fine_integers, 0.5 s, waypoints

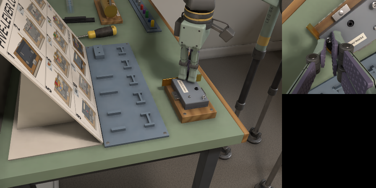R 695 45 61, 0 0 -100, 84 54 0, 8. Camera 1123 472 467, -43 -65 -63, -85 53 3
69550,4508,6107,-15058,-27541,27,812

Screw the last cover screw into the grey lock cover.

68997,4384,5907,-25061,-18999,76,31
